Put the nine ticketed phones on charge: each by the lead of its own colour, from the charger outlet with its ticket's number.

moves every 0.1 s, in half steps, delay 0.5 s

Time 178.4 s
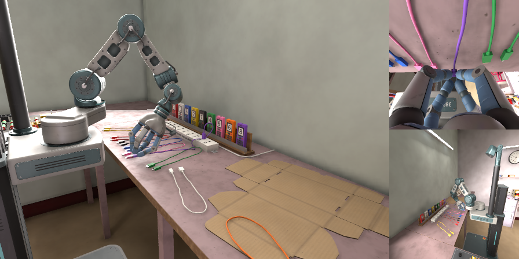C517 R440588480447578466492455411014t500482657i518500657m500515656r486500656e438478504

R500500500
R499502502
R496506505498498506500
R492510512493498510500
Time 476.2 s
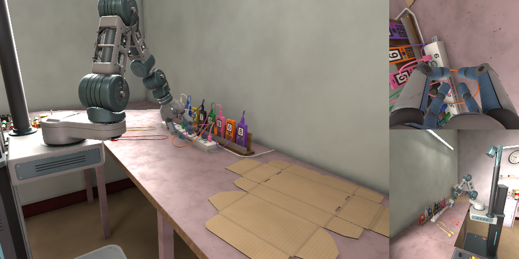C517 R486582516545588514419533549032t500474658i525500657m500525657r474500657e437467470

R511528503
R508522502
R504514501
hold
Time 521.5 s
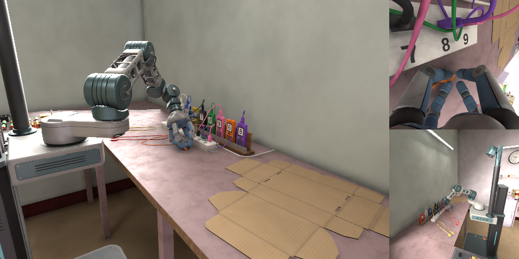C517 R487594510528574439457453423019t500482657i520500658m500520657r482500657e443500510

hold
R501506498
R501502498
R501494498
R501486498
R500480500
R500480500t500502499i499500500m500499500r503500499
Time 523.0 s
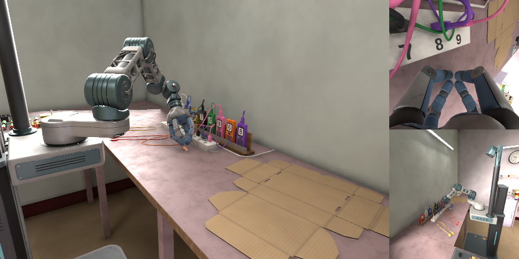C517 R487589510528574439457453423012t500484657i515500656m500515656r484500656e443497508

Rt500496502i505500502m500505502r495500502
R497496497501498502500t500489502i512500502m500512502r488500502
R492490493505496506500t500490501m500511501
R486480485511492512500t500493500i508500500
R478470477516488517500
R474466475516484522500
R477470480512480522500
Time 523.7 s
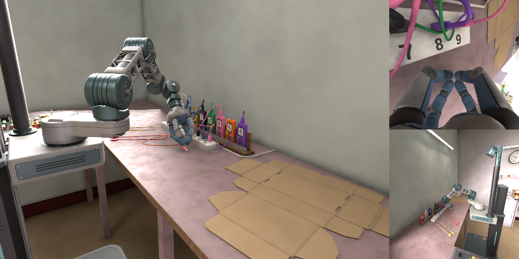C517 R487589510528574439458453423013t500483657i515500657m500516657r485500657e443497509

R488480490506474523500
R499490498500470521500
R504496501496468520500
R505500504494468519500
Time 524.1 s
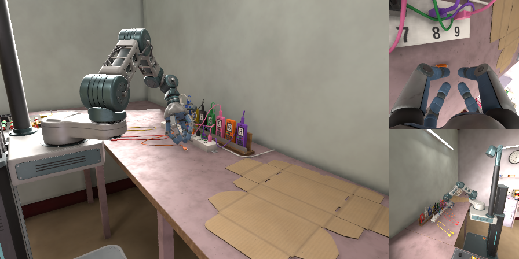C517 R483585506524582448468456416031t500475658i525500658m500525658r475500658e441490498

R507502504492466519500
R509502505492466519500
R507500504492466519500
R507500504493466517500
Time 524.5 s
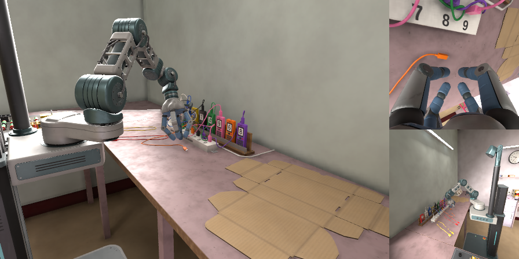C517 R481581505521587455492455411031t500474658i525500657m500525658r475500658e440482488

R507500504493466517500
R507502506492466519500
R507502504494466519500
R507500504495466517500
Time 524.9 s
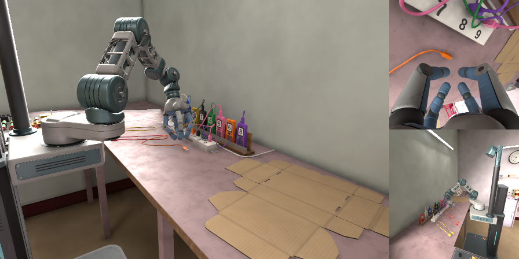C517 R482581506520587455521452415032t500474658i525500657m500525658r475500658e442481488

R507500504493466517500
R507502504493466517500
R507502506492466519500
R507500504492466519500
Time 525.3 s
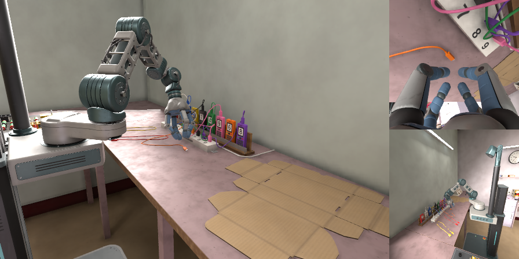C517 R483582507520587455548452427032t500474658i525500657m500525658r475500658e443481490

R507500504493468517500
R505500504495468515500
R505500504496474513500
R504500501497482510500
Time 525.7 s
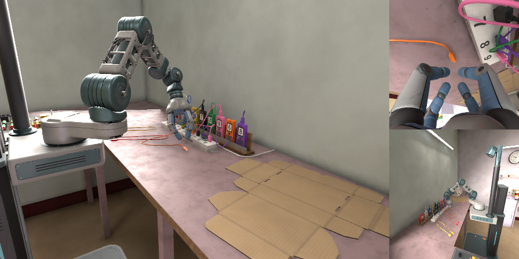C517 R485582508519588456570457444032t500474658i525500657m500525658r475500658e444480491

R501500502498490506500
R500500500
hold
hold
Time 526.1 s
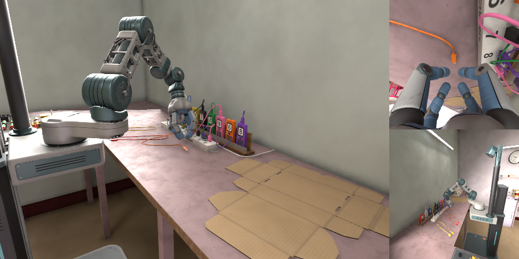C517 R486582509519588457586464465032t500474658i525500657m500525658r475500658e445480492

R500504500495500496500
R500510500489498495500
R501520502480496492500
R501528502474496488500
R499532502471496487500
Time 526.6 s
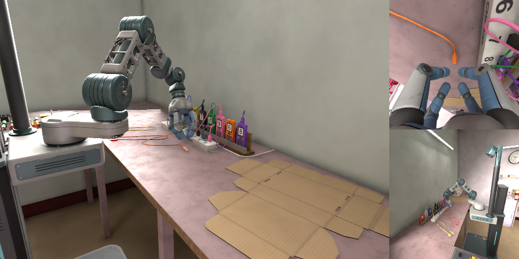C517 R487582509518588457590467471032t500474658i525500657m500525658r475500658e446480492

R500530500473496486500
R500528500480496490500
R500524500489496495500
R500522500495498496500e496528513
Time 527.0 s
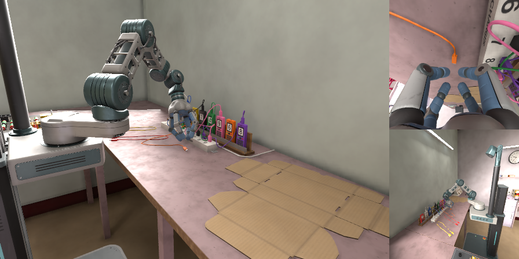C517 R487584509522584451589462475032t500474658i525500657m500525658r475500658e445483498

R500518500
R500514500
R500510500
R502510501i502500501
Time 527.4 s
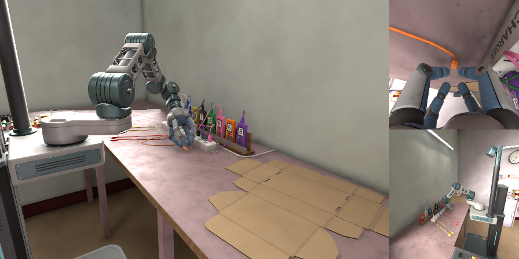C517 R487590509530571437586451485032t500474658i525500657m500525658r475500658e443493514

Rt500496502i504500502
Rt500495502
Rt500494502i506500502
Rt500501502i499500502m500494500r506500500
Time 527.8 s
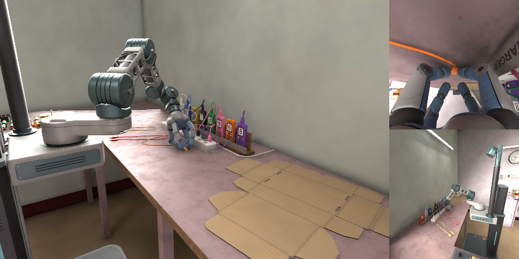C517 R487593509532569435585449487029t500477657i523500657m500525658r475500658e443497516

hold
Rt500502502i498500502
Rt500497501i503500501m500494500r506500500
Rt500501500i499500500m500497499r503500499
Rt500502499i497500499m500496498r504500498
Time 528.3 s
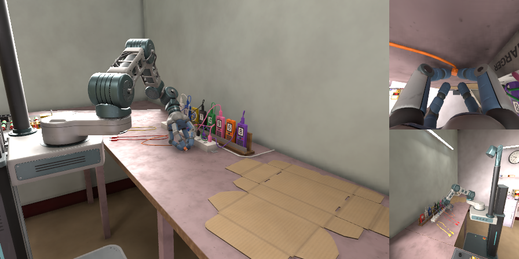C517 R487593509532569435585449487028t500478656i522500656m500525658r475500658e443498516

Ri497500499
hold
hold
R500504492500504500500
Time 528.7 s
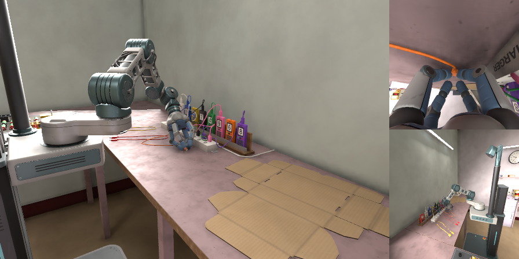C517 R487594509532569435585449487018t500481657i519500657m500518658r482500658e443498516

R496504484500508500500
R494504473498516501500
R488504463498522501500
R484504456498528499500
R482502449498532499500
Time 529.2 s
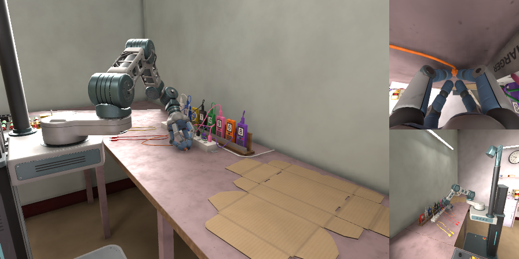C517 R487594509532569435585449487014t500482657i519500656m500515656r485500656e443498516

R481502444498536501500
R481502444498536501500
R479502446498536501500
R478502447498536501500
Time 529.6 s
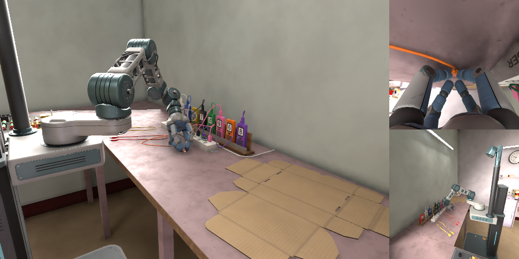C517 R485594504524569431582448477014t500482657i519500656m500515656r485500656e444498515

R474502448498534501500
R471502451498534501500
R466502454498532501500
R463502457499532502500
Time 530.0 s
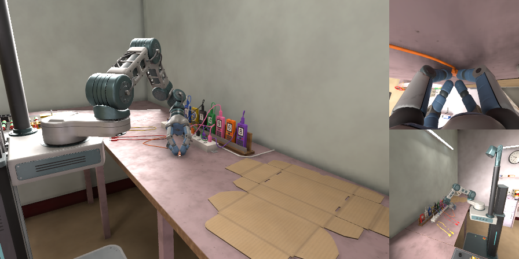C517 R481594493506568427574448458015t500482657i519500656m500515656r485500656e449497509

R460502459499532502500e508500440
R461502457499532502500e508500438
R461502457499532502500
R460502459499534502500
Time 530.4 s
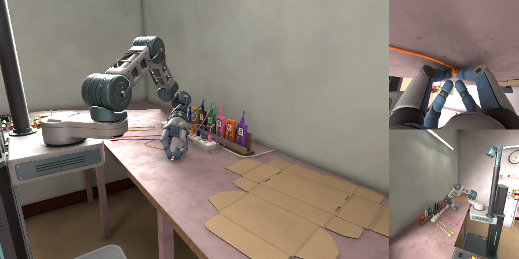C517 R474594483488566426562447442014t500482657i519500656m500515656r485500656e453496501

R459502456499534502500
R461502457499532502500
R461502457499532502500
R460502459499532502500
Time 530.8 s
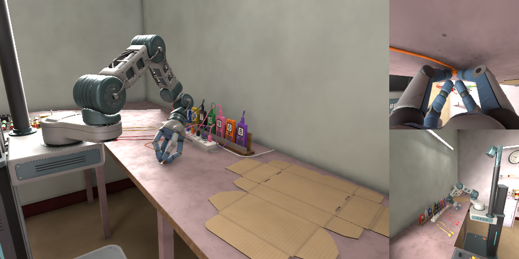C517 R466594475472566430548447430014t500482657i519500656m500515656r485500656e455495490

R463502462499530502500
R470502468499526502500e506498452
R478502477499518502500e503504463
R484502483499512502500e501500477
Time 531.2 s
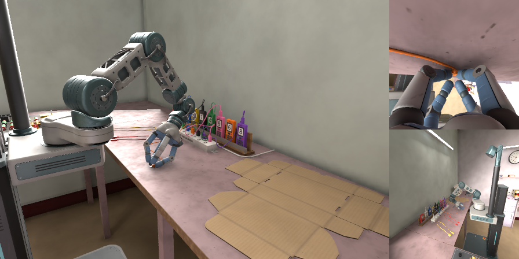C517 R458594467457565438531446422014t500482657i519500656m500515656r485500656e456494477

hold
hold
hold
R491502495502502501500
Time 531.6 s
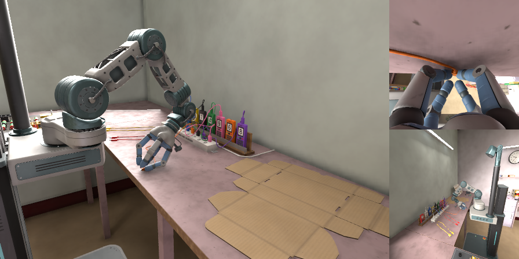C517 R451594460445565447516446418014t500482657i519500656m500515656r485500656e458492467

R486502492502504501500
R478502489499506502500
R472502488499506502500
R469502484500506500500
R467502484500506500500
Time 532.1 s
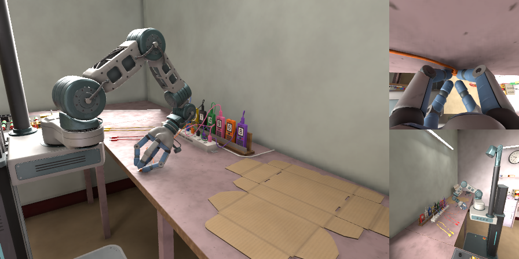C517 R449594459443564449513446417014t500482657i519500656m500515656r485500656e458492464

R469502486500508500500
R471502487499508502500
R471502485499506502500
R474502488502506501500
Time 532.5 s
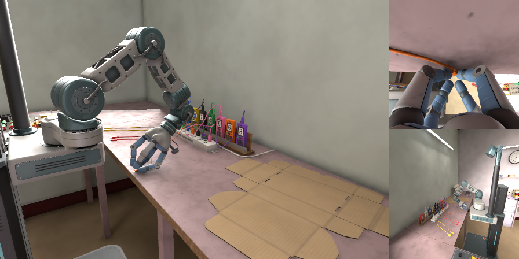C517 R446594457441564451510446417015t500482657i519500656m500515656r485500656e457491462

hold
R498500499
R507500504
R509500505
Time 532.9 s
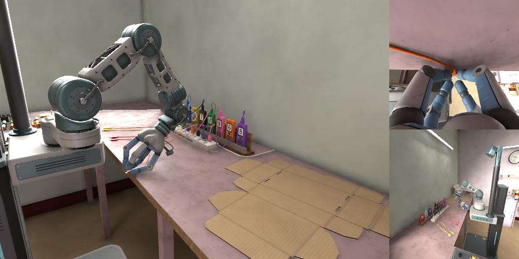C517 R440594454439564454506446416014t500482657i519500656m500515656r485500656e455489459

hold
R501500502
hold
hold
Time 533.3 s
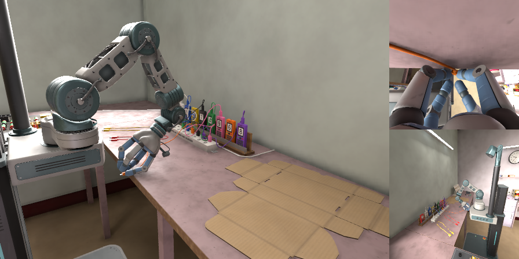C517 R436594453438565456504446416015t500481657i519500657m500515656r485500656e454488458

hold
Rt500500499i499500499m500502500r498500500
Rt500497500i503500500m500506501r494500501
Rt500495501i505500501m500509502r491500502
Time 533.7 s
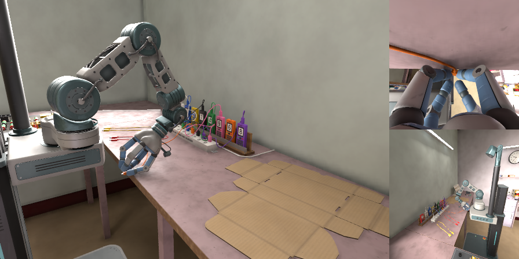C517 R437594453438564456504446416015t500481657i519500657m500515656r485500656e455488458

Rt500495501i505500501
Rt500496501i505500501
Rt500496501i505500501m500502500r498500500
Rt500496501i505500501
Rt500496501i506500502
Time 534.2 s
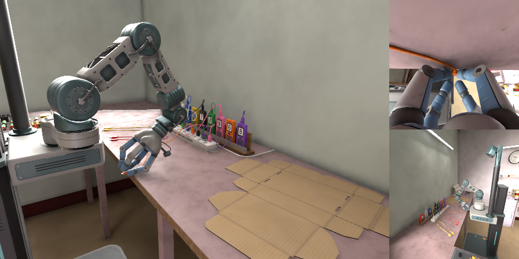C517 R437594453438564456504446416017t500480657i520500657m500517656r483500656e455488458

Rt500496501
Rt500496501i506500502
Rt500496501
Rt500494501i508500502m500502500r498500500
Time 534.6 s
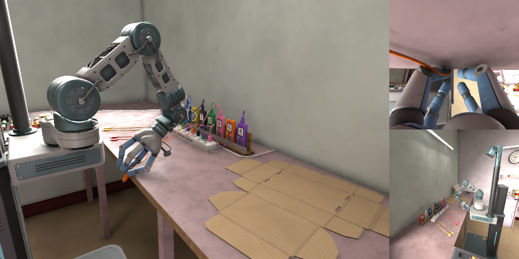C517 R437594453438564456504446416027t500477657i522500657m500524658r476500658e455488458

R502496501
R502490501t500494501i509500502
R500480500501500498500i507500502
R498470501504500495500t500500501
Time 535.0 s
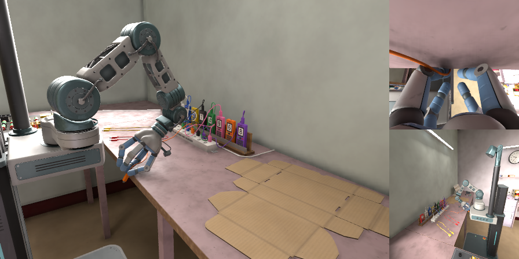C517 R437594453438564456504446416029t500476657i523500657m500524657r476500657e455488458

R495466503510500486500t500503500i497500500
R492468506515500477500i495500499e432448455
R491470508519500472500t500503499
R491472508521500471500i497500499
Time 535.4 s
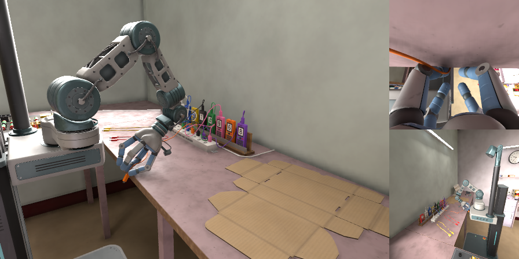C517 R438593454438565456504446416035t500472658i528500658m500526657r474500657e454487457

R494480505518500476500
R497488503511500484500
R499494502
hold
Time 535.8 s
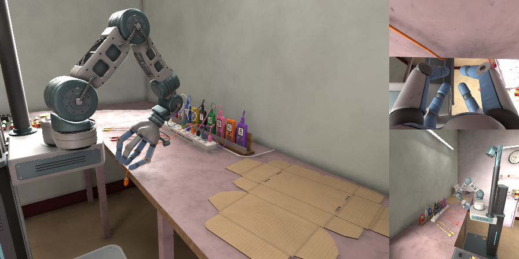C517 R437586454445573460499452412034t500473658i529500659m500526657r474500657e445479451

R500500500500500500500
hold
Rt500505500i494500500m500495500r505500500
R501502502502496499500
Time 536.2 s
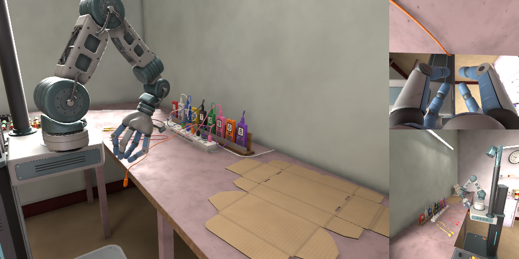C517 R436582456459586470492464407033t500474657i527500658m500526657r474500657e432470442

R500502506503490497500t500505500m500495500r505500500
R500504513506482493500t500505500i494500500m500495500r505500500
R503506518509474490500t500505500i494500500m500495500r505500500
R503508518510468488500t500505500i494500500m500495500r505500500
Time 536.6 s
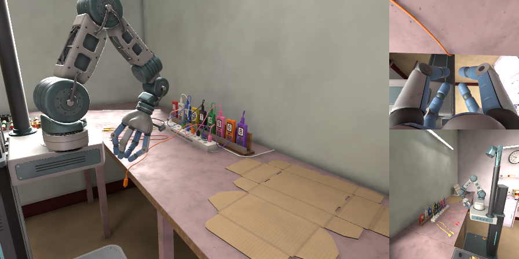C517 R436582456459587471492465407033t500474657i527500658m500526657r474500657e431470442

R503508518512466489500t500505500i494500500m500495500r505500500
R504508520514466489500t500505500i494500500m500495500r505500500
R504508520514466489500t500505500i494500500m500495500r505500500
R506508521514466489500t500505500i494500500m500495500r505500500
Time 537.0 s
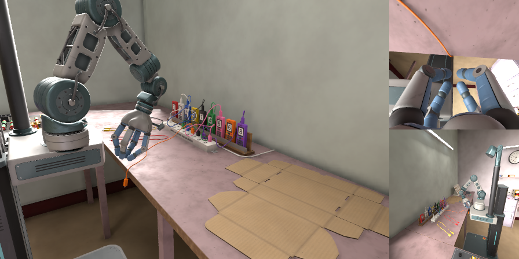C517 R436583457464588470498467406022t500480657i521500658m500521657r479500658e430469442

R506508521516466490500t500505500i494500500m500495500r505500500
R504508520517468493500t500506500i494500499m500494500r506500500
R507508519516468494500t500506499m500493499r507500499
R507510519516466494500t500506497i491500496m500493497r507500497
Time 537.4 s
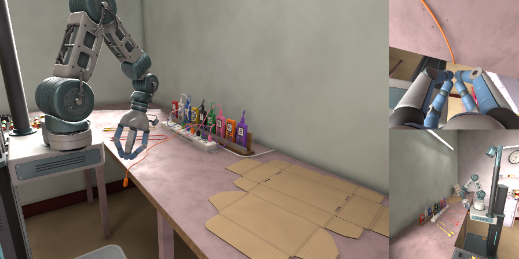C517 R437585461478593471518475405010t500486658i513500658m500515658r485500658e426468443

R508510521516466496500t500507496i490500495m500492496r508500496
R508508521516466496500
R509508519517466499500t500508497i490500495m500491496r509500496
R507508519517468499500t500507497
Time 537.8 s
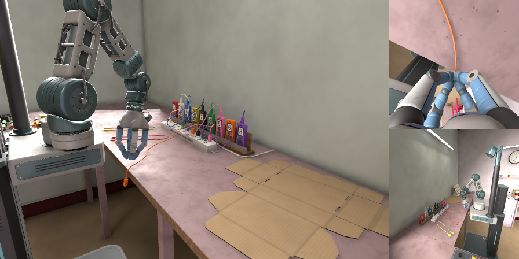C517 R439587466491597478540483410004t500489659i511500660m500512659r488500659e423466442

R507508517515472498500i491500495r508500496
R506506514511478499500t500506496i492500495m500492496
R505504510508486500500r507500496
R503502505504494501500i491500495r508500495
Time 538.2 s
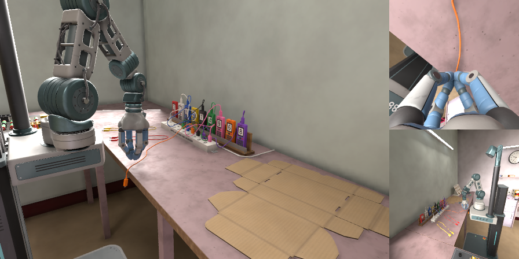C517 R441589470498599488561491421002t500490659i510500660m500511659r489500659e422465441

Rr508500496
hold
Ri492500496r507500496
Rm500493496
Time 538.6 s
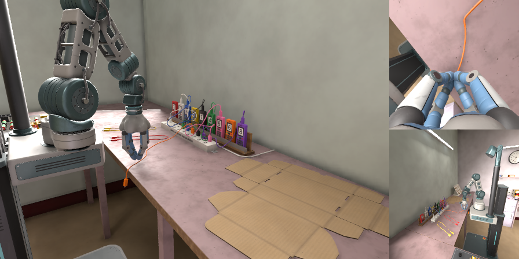C517 R442590474501600498576498435002t500490659i511500660m500511659r489500659e423465441

R500506500t500505497
R500512500
R500516500e499510510
R500518500e499512510
R503516503500498500500i491500495
R512512510t500513493i480500489m500482490r518500490
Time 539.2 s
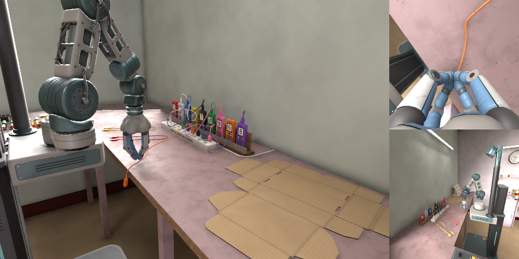C517 R443591475500600500578500437002t500490659i511500659m500511659r489500659e423465441

R520506518500496500500t500520488i470500481m500472481r528500482
R523504521t500523486i467500477m500468477r532500478
R526504525500496500500t500523486
R528504525501494498500i467500477
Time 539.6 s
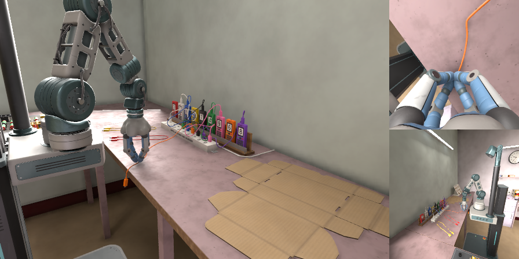C517 R443594475500600500578500437002t500490658i511500659m500511659r489500658e423467443

R527502527502494499500
R527504527502494501500t500523486m500468478r531500478
R528504525500494500500
R529502528501496498500i467500477
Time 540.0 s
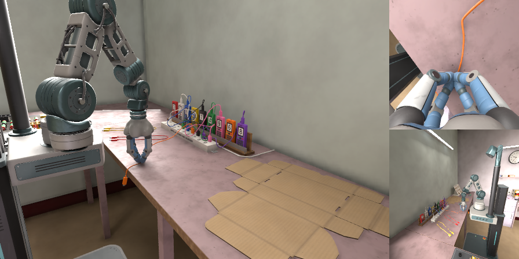C517 R446595478500600499579500439000t500490658i508500658m500510658r491500658e426468446

R527504527501496498500
R525504526501494498500
R526504525500494500500
R528504525500494500500
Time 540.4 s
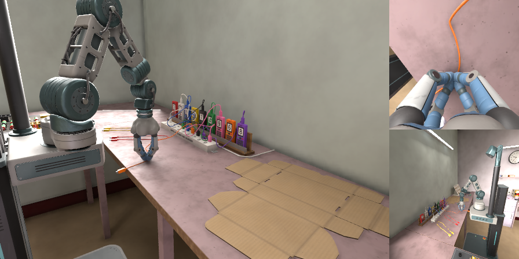C517 R450595482499600500582501443000t500491658i508500658m500510658r491500658e430470449

R528504525500496500500
R526504525501496498500
R528504525501494498500
R526504525
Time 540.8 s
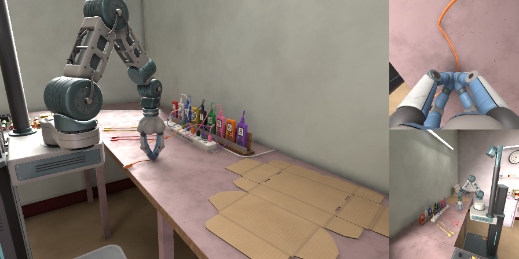C517 R456595487500600500584500446000t500491658i508500658m500510658r491500658e433471452

R523504521500496500500
R518504518502496501500
R511504512
hold
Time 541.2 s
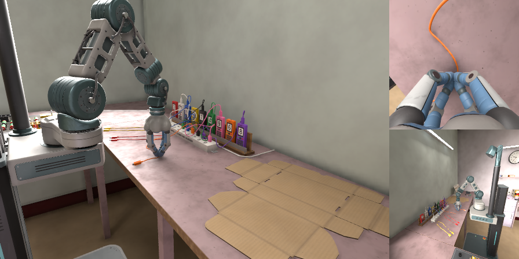C517 R461595492500600499586500449000t500491658i508500658m500510658r491500658e437473456

hold
hold
hold
R502496501t500520488i471500480m500472481r527500482
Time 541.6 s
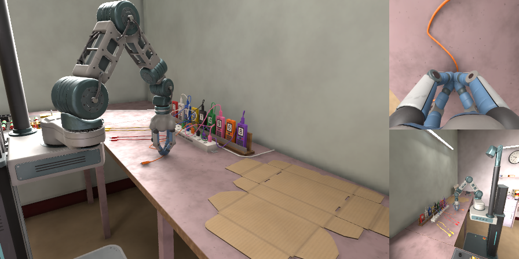C517 R465595496500600500588500452000t500491658i508500658m500510658r491500658e440474458

R502484501t500506494i488500490m500488490r511500491
R500468500t500490498i509500497m500508497r491500498
R498456499500498500500t500484500i517500499m500515500r484500500
R498456499500492500500t500486501m500514500
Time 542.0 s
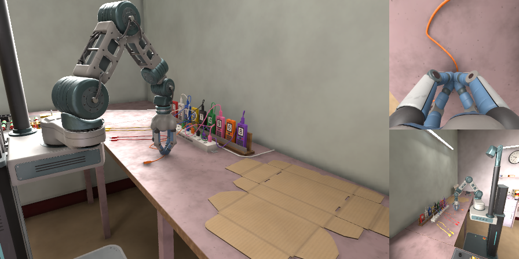C517 R466595497500600500588500452000t500491658i508500658m500510658r491500658e440474459

R498466499498484499500m500510501
R499480498499474498500
R497490497501466498500
R497496497500462500500e490502491
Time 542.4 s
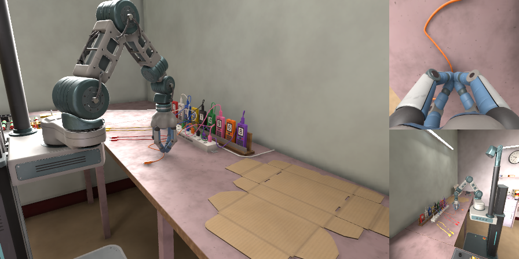C517 R466591497500600500588500452004t500488657i510500657m500511657r489500657e439473457

R497498497500460500500
R493498496501460498500
R494498498502462499500
R495498496502462499500
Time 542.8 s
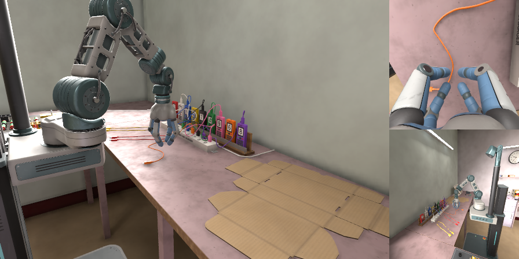C517 R465584497501600500593499462031t500475658i525500658m500525657r475500658e436469453

R495498494501462498500
R495498496501462498500
R493498496500462500500
R493498494502462501500
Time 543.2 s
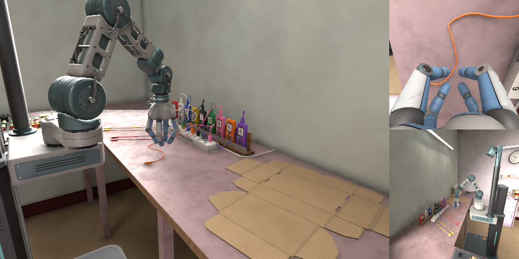C517 R464583496501600501600499490031t500475658i526500658m500525657r475500658e434469451

R493498494502460501500
R493498494500460500500
R493498494501462498500
R492498493502462499500
